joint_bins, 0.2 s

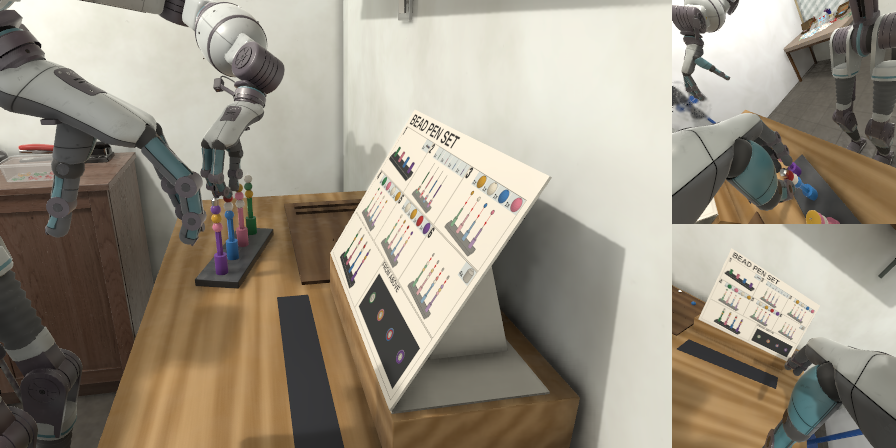R joints 67 86 -75 136 -135 60 -118, 489 -348 289, 0 0 -100, 100 0 0, 119, tips 21 -14 152, 30 130 154, 6 130 155. L joints 86 54 -103 111 111 -53 -67, 485 142 177, -1 2 -100, 34 94 1, 22, tips 21 -37 153, 34 -79 155, 9 -79 154. Torso joints 565. Base. Camera 720 -845 482, -1 93 -37, 100 1 -1

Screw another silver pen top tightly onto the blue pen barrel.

128 128 128 128 128 128 128 255 128 128 128 128 128 128 128 128 128 132 139 119 144 91 161 201 48 128 128 128 128 128 128 128 128 128 128 128 128 128
